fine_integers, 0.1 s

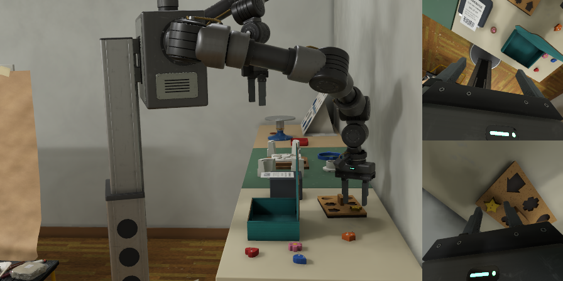R 578 -185 45, 1 0 -100, -71 71 -1, 48. L 316 -30 356, 0 0 -100, 0 -100 0, 110. Base. Camera -132 -1664 534, 17 97 -18, 98 -18 -4
57776,-18537,4514,-11972,28990,-65,4782,31553,-2968,35598,-31412,-11,9,11000,0,0,0

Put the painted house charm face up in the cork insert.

56509,-20983,7204,-14059,28049,-59,4782,31519,-2989,35607,-31412,-6,2,11000,1,0,5
